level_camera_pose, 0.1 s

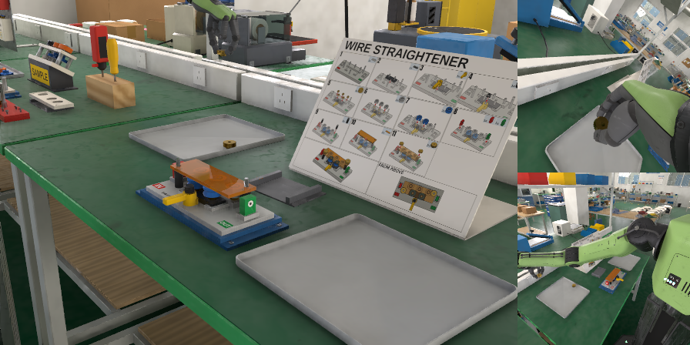R -89 220 1482, 3 100 -4, 88 -4 -48, 22, tips 15 26 124, 24 62 126, 6 64 125, -10 43 56. Base. Camera 423, 0 35 94, 100 -1 0
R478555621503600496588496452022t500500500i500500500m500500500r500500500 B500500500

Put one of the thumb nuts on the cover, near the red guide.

R469556621506600494593492465007t501514496i499492497m500495498
